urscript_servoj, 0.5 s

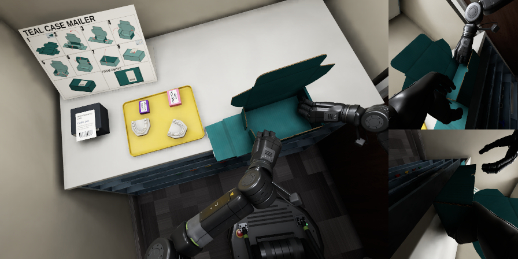R joints 22 21 -25 90 61 -50 -100, 543 -99 888, 76 11 -64, -13 99 1, 5, tips 14 38 125, 20 57 125, 4 58 124, -12 58 122, -28 62 109. L joints 24 44 -46 133 21 -65 26, 389 105 958, 28 -3 -96, -76 60 -24, 47, tips 15 -16 124, 21 -78 125, 4 -78 125, -13 -78 121, -27 -80 109. Torso joints 377. Base. Camera 235 285 1704, 33 5 -94, -14 -99 -10
servoj([0.3810, 0.3728, -0.4322, 1.5784, 1.0620, -0.8763, -1.7490]) # right
rq_move(242) # right
set_thumb([0.014, 0.038, 0.125]) # right
set_index([0.020, 0.057, 0.125]) # right
set_middle([0.004, 0.058, 0.124]) # right
set_ring([-0.012, 0.058, 0.122]) # right
set_little([-0.028, 0.062, 0.109]) # right
servoj([0.4181, 0.7623, -0.8083, 2.3131, 0.3634, -1.1423, 0.4499]) # left
rq_move(130) # left
set_thumb([0.015, -0.016, 0.124]) # left
set_index([0.021, -0.078, 0.125]) # left
set_middle([0.004, -0.078, 0.125]) # left
set_ring([-0.013, -0.078, 0.121]) # left
set_little([-0.027, -0.080, 0.109]) # left
set_torso([0.377])
set_base([0.000, 0.000, 0.0000])

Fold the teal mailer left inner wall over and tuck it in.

servoj([0.3556, 0.3706, -0.4335, 1.5564, 1.0864, -0.8306, -1.8201]) # right
rq_move(255) # right
set_thumb([0.017, 0.056, 0.118]) # right
set_index([0.020, 0.051, 0.123]) # right
set_middle([0.004, 0.056, 0.123]) # right
set_ring([-0.012, 0.055, 0.121]) # right
servoj([0.4526, 1.0510, -0.8785, 2.2772, 0.6854, -0.6661, 0.0478]) # left
rq_move(124) # left
set_thumb([0.015, -0.014, 0.124]) # left
set_ring([-0.013, -0.079, 0.121]) # left
set_little([-0.027, -0.082, 0.109]) # left
set_base([0.000, 0.000, -0.0002])
